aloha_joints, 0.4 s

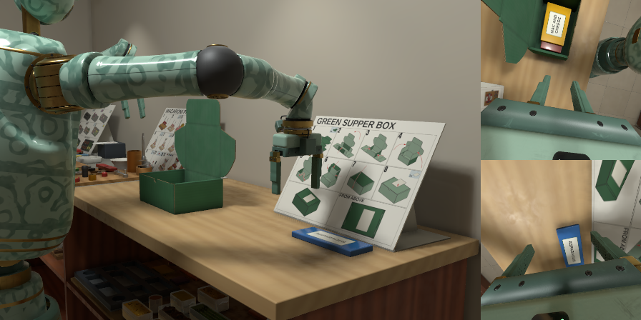R joints 109 59 -107 82 126 -98 -37, 544 -418 117, 0 1 -100, 100 -4 0, 110. L joints 100 58 -68 109 148 -116 1, 461 227 262, -1 -35 -94, -100 4 0, 40. Torso joints 268. Base. Camera -249 -1223 327, 61 78 -13, 79 -62 0
[1.743, 1.016, -1.189, 1.899, 2.587, -2.020, 0.010, 0.37, 1.905, 1.038, -1.862, 1.427, 2.198, -1.702, -0.646, 1.00, 0.268, 0.000, 0.000, 0.000]

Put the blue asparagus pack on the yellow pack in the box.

[1.743, 1.016, -1.189, 1.898, 2.588, -2.020, 0.011, 0.37, 1.780, 1.006, -1.797, 1.086, 2.187, -1.665, -0.961, 1.00, 0.268, 0.000, 0.000, 0.000]
